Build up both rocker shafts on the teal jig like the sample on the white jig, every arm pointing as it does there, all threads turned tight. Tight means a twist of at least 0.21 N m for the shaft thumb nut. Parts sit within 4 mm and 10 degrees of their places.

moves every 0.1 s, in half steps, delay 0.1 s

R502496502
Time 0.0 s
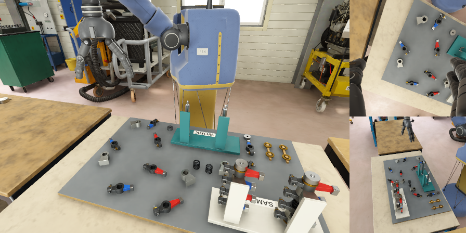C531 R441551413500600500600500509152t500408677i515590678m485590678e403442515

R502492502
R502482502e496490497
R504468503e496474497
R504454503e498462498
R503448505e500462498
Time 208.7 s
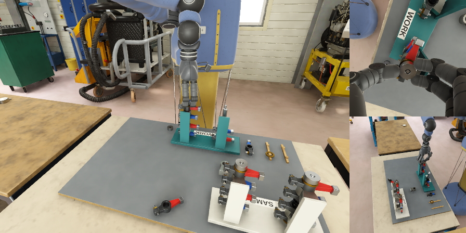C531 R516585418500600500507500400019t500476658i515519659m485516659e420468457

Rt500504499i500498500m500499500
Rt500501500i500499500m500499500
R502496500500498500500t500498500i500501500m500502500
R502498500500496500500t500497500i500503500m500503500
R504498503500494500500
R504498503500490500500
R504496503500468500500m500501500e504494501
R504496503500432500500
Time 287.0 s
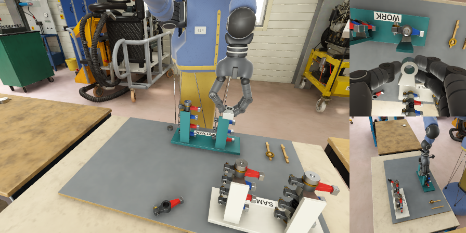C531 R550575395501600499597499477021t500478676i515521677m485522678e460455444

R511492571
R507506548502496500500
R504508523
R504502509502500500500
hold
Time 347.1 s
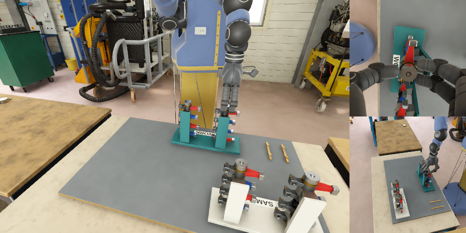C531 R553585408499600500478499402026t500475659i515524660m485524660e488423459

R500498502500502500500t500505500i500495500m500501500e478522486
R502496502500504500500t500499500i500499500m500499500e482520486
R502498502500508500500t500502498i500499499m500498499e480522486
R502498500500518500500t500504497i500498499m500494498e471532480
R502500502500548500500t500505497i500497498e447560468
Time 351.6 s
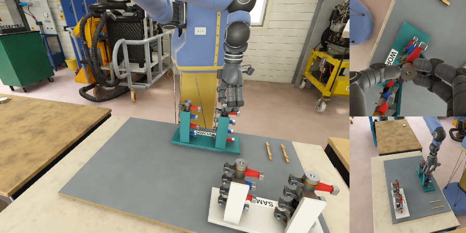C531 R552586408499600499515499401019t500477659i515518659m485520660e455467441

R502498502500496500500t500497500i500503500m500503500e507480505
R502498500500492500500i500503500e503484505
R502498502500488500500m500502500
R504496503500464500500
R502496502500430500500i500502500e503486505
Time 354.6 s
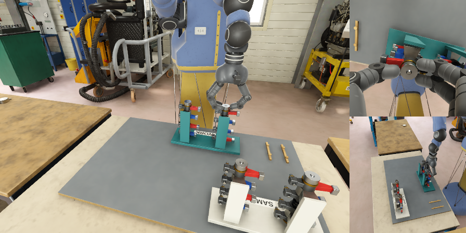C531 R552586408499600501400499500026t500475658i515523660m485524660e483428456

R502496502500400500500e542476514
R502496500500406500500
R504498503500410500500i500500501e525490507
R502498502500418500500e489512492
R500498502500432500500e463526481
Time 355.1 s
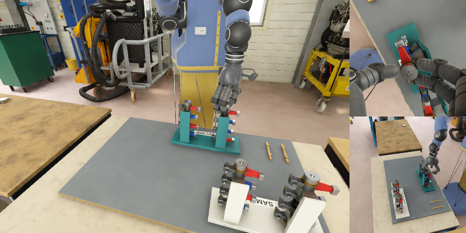C531 R552586408499600500440499420026t500475659i515523660m485524660e492421461

R500498500500462500500e470522484
hold
hold
hold
hold
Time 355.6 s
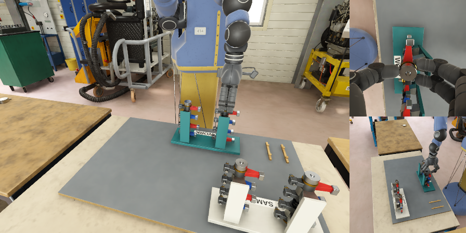C531 R552586408499600500468500405027t500475659i515523660m485524660e487424459

Rt500505500i500494500m500495500e489512492
Re480518486
R502498502500502500500t500505500m500495500e478520486
R502496502498504500500t500499499i500494499m500500499e480520486
R502498502500508500500t500500498i500499499m500499499e480522486
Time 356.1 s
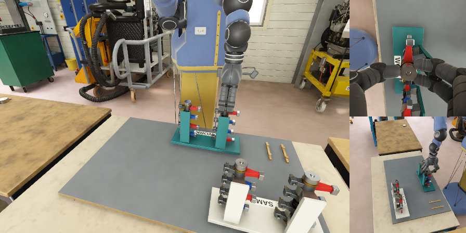C531 R552586408499600500467500405020t500477660i515519661m485521661e484426457

R502498502500518500500t500506496i500495497m500494497e471534480
R504498503500548500500t500511494i500493496m500490496e439566466
R502498502500580500500t500511495e438572464
R500498502500594500500t500511495i500492496m500489495
R501496504500596502500t500513494i500491496m500488495
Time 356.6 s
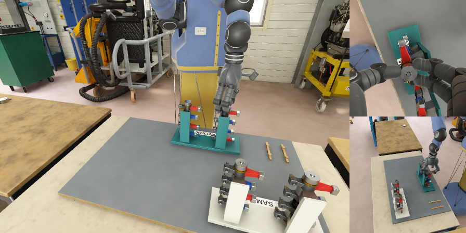C531 R552586408499600500435500424018t500478658i515516659m485520660e472437451

R501496504500598500500t500513493i500490495m500488494
R501498504500598500500
R501498506500598500500e480534486
R501498506500596500500
R503496507500594500500
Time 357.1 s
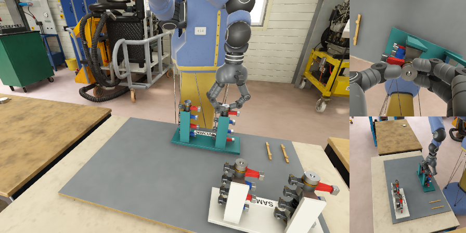C531 R552586408499600501400499507017t500479658i515516659m485520660e465447447

R503496507500596500500e479534490
R503498507500598500500
R503498505500596500500
R505496505500596500500e483530491
R505496505500596500500
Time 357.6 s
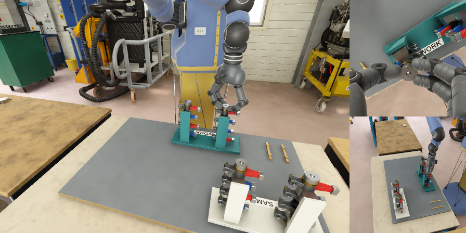C531 R552586408500600501445499583017t500479658i515516659m485520660e459456444

R505498505500594500500e489526492
R506496503500590500500e496510497
R506496503500586500500
R506496503500590500500e491524494
R506498501500594500500
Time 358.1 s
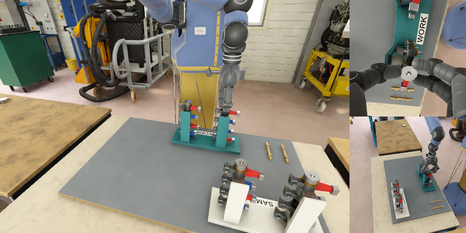C531 R552586408501600501529499596017t500479658i515516659m485520660e456461443

R506496501500596500500e493526493
R506496501500596500500
R506496499500588500500e499514496
R506496499500578500500e510486502
R504496499500552502500
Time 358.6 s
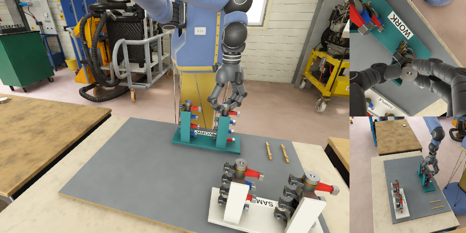C531 R552586409502600500592499538017t500479658i515516659m485520660e453466442

R504496499500522500500
R505496497500506500500i500493496m500485493
hold
hold
hold
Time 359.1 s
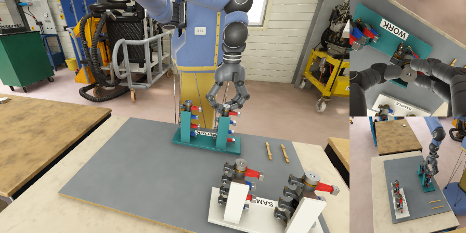C531 R552586409501600499599499516016t500479658i515513659m485522660e454465442

Rt500511494i500495497m500486493
Rt500505498i500498499m500493498
Rt500499500i500501500m500500501
Rt500498500i500502500m500501500
Rt500497500i500503500m500503500
Rt500497500i500504499m500504499
Rt500491500i500513500m500509499
Rt500488501i500517500m500511499
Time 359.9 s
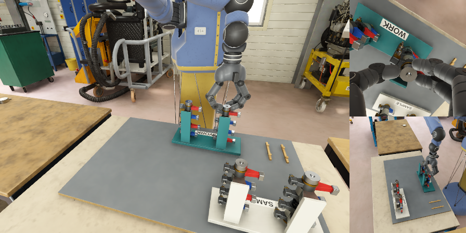C531 R552586408501600499599499516023t500475658i515517659m485525660e455464442

Rt500491501i500516501m500507500
Rt500496501i500508501m500503500
hold
R502484502t500501499
R502466502e497480507
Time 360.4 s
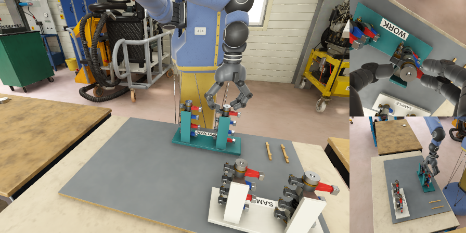C531 R552586408501600499599499516046t500465659i515533660m485534660e455464442

R504450509500496500500e495468513
R508438522500490500500e497464516
R513436537500480500500e499462518
R519440550500470500500
R522444557500466500500
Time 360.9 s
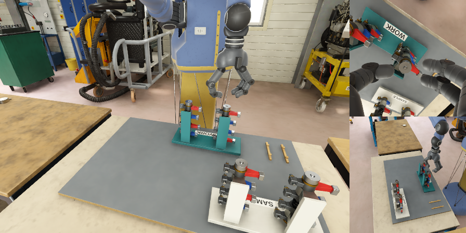C531 R553573412501600499597499524045t500466658i515533660m485534660e454455446

R520446557500468500500
R514452543502474500500
R509460526502484500500e509462518
R506474511e509466516
Re505486507
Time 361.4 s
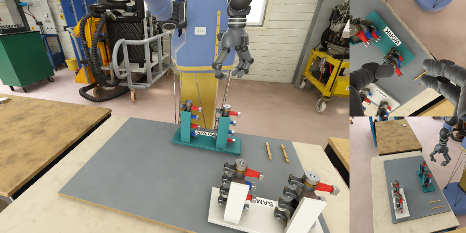C531 R557560425502600499588499548045t500466658i515533660m485534660e454444452

hold
hold
hold
hold
hold
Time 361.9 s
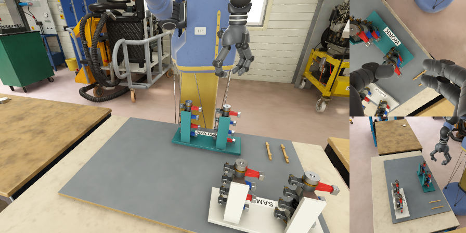C531 R557558425502600500588499548045t500466658i515533660m485534660e455442453

hold
hold
hold
hold
hold
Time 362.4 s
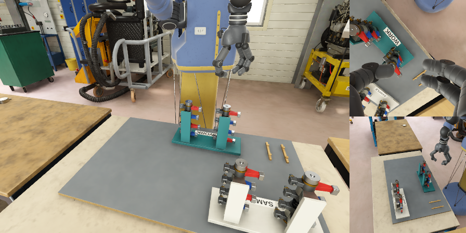C531 R557558425502600500588499548045t500466658i515533660m485534660e455442453

hold
hold
hold
hold
hold
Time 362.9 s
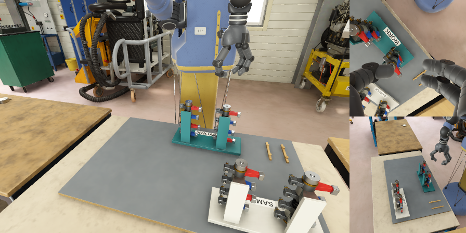C531 R557558425502600500588499548045t500466658i515533660m485534660e455442453

done
